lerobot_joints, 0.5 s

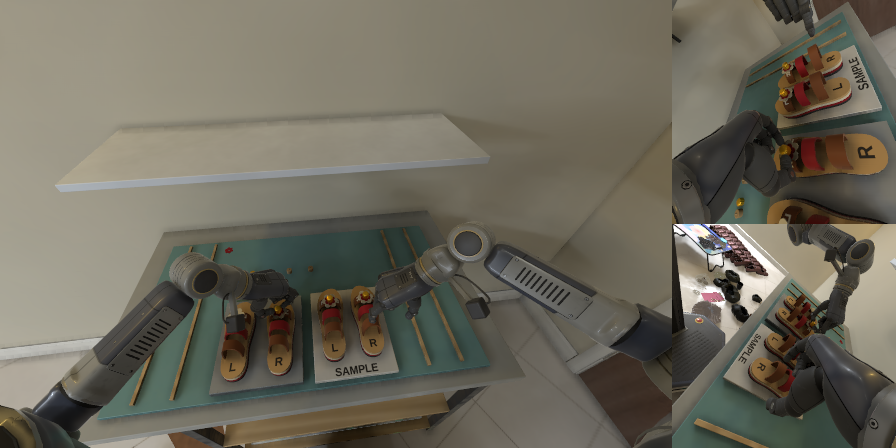R joints 51 71 -90 99 101 -71 -56, 399 -100 139, 0 0 -100, -17 99 0, 43, tips 15 7 125, 15 87 125, 7 43 74, -10 40 66, -22 39 59. L joints 71 46 -88 107 63 -69 -25, 431 161 87, 0 1 -100, -58 81 1, 7, tips 17 -32 106, 18 -63 108, 6 -44 70, -9 -40 62, -22 -39 56. Torso joints 602. Base. Camera 116 5 669, 73 4 -68, 5 -100 0
{"right_j1.pos": 51.1, "right_j2.pos": 71.3, "right_j3.pos": -90.2, "right_j4.pos": 99.2, "right_j5.pos": 101.4, "right_j6.pos": -70.6, "right_j7.pos": -56.5, "right_grip.pos": 45, "right_thumb_x.pos": 14.8, "right_thumb_y.pos": 7.2, "right_thumb_z.pos": 124.7, "right_index_x.pos": 14.8, "right_index_y.pos": 86.5, "right_index_z.pos": 125.4, "right_middle_x.pos": 6.6, "right_middle_y.pos": 43.5, "right_middle_z.pos": 73.8, "right_ring_x.pos": -10.0, "right_ring_y.pos": 40.3, "right_ring_z.pos": 66.2, "right_little_x.pos": -21.7, "right_little_y.pos": 38.6, "right_little_z.pos": 59.0, "left_j1.pos": 70.5, "left_j2.pos": 46.2, "left_j3.pos": -88.0, "left_j4.pos": 107.0, "left_j5.pos": 62.5, "left_j6.pos": -69.3, "left_j7.pos": -25.1, "left_grip.pos": 7, "left_thumb_x.pos": 17.5, "left_thumb_y.pos": -31.6, "left_thumb_z.pos": 105.7, "left_index_x.pos": 18.0, "left_index_y.pos": -63.0, "left_index_z.pos": 107.9, "left_middle_x.pos": 6.2, "left_middle_y.pos": -43.6, "left_middle_z.pos": 69.7, "left_ring_x.pos": -9.3, "left_ring_y.pos": -40.2, "left_ring_z.pos": 62.1, "left_little_x.pos": -21.6, "left_little_y.pos": -39.3, "left_little_z.pos": 56.4, "t1.pos": 602.0, "forward.pos": 0.0, "left.pos": 0.0, "turn_left.pos": 0.0}

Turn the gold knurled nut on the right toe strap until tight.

{"right_j1.pos": 51.0, "right_j2.pos": 71.3, "right_j3.pos": -90.2, "right_j4.pos": 99.2, "right_j5.pos": 101.4, "right_j6.pos": -70.6, "right_j7.pos": -56.5, "right_grip.pos": 44, "right_thumb_x.pos": 14.7, "right_thumb_y.pos": 6.6, "right_thumb_z.pos": 124.7, "right_index_x.pos": 14.8, "right_index_y.pos": 86.5, "right_index_z.pos": 125.4, "right_middle_x.pos": 6.6, "right_middle_y.pos": 43.5, "right_middle_z.pos": 73.9, "right_ring_x.pos": -10.0, "right_ring_y.pos": 40.2, "right_ring_z.pos": 66.3, "right_little_x.pos": -21.4, "right_little_y.pos": 38.7, "right_little_z.pos": 59.1, "left_j1.pos": 75.1, "left_j2.pos": 35.8, "left_j3.pos": -93.0, "left_j4.pos": 116.7, "left_j5.pos": 32.1, "left_j6.pos": -73.0, "left_j7.pos": 9.8, "left_grip.pos": 2, "left_thumb_x.pos": 18.0, "left_thumb_y.pos": -34.9, "left_thumb_z.pos": 105.0, "left_index_x.pos": 18.3, "left_index_y.pos": -58.7, "left_index_z.pos": 106.4, "left_middle_x.pos": 6.2, "left_middle_y.pos": -43.5, "left_middle_z.pos": 73.3, "left_ring_x.pos": -10.3, "left_ring_y.pos": -40.2, "left_ring_z.pos": 65.4, "left_little_x.pos": -20.8, "left_little_y.pos": -39.3, "left_little_z.pos": 58.8, "t1.pos": 602.1, "forward.pos": 0.0, "left.pos": 0.0, "turn_left.pos": 0.0}
